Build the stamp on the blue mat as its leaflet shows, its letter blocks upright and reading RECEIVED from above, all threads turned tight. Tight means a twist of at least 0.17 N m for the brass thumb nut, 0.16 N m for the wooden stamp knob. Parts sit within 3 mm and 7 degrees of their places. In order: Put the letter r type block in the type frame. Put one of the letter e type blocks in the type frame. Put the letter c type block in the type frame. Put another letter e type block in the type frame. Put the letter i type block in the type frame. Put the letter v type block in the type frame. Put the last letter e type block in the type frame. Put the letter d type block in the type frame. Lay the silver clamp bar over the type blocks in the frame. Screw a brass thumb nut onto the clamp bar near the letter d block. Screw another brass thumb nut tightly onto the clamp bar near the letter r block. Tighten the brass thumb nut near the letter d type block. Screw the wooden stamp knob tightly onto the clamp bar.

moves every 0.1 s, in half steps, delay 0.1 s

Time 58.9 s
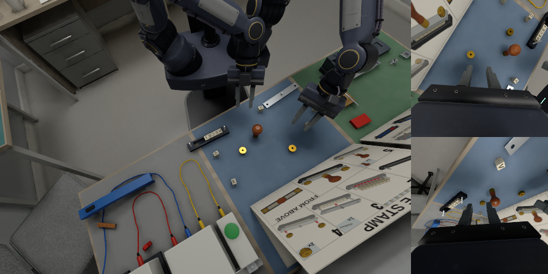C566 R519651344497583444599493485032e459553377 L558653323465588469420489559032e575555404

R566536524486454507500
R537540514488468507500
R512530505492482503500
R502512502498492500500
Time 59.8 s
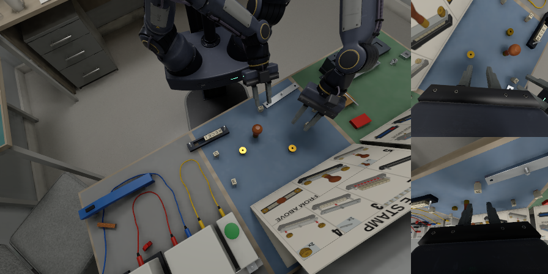C566 R535660349515577438597500523032e473558376 L559653323465588469420488559032e575555404

R496536500
R496542502498500498500
R498536502
R498522502
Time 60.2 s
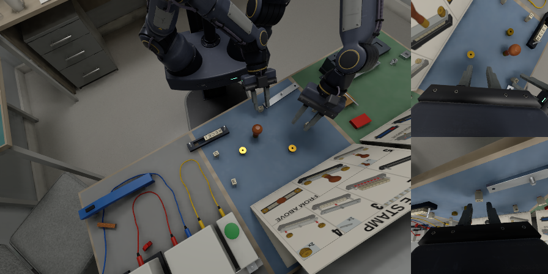C566 R534668349515576437597500523032e478562375 L559653323465588469420488559032e575555404

hold
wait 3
R498498500500500500478
hold
hold
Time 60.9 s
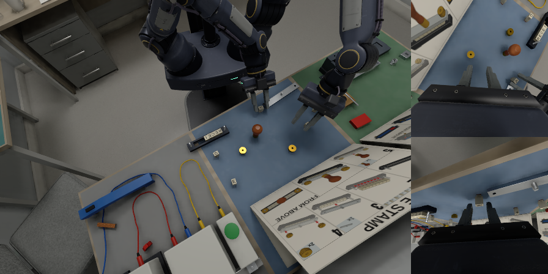C566 R534669349515576437597500523032e479562375 L559653323465588469420488559032e575555404

hold
hold
hold
R498488502
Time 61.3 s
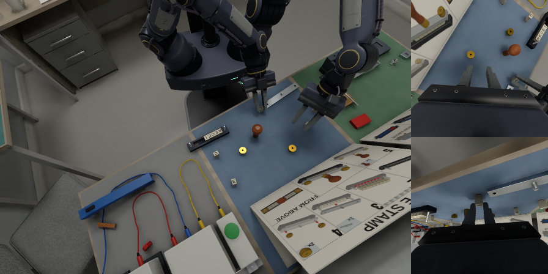C566 R534669349515576437597500523017e479562375 L559653323465588469420488559032e575555404

R498466502500502500500
R480452503502514496500
R450454505507538487500
R420462501509554485500
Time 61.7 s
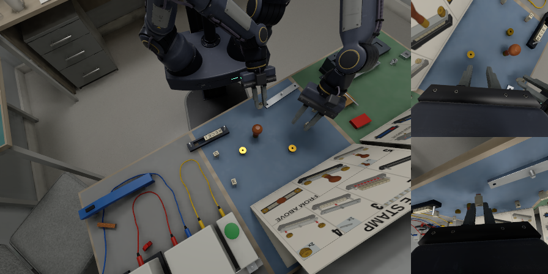C566 R531662349512577437599497515017e474559376 L559653323465588469420488559032e575555404

R397472495507558487500
R385482482505558492500
R380490468506558496500
R381498454504560502500
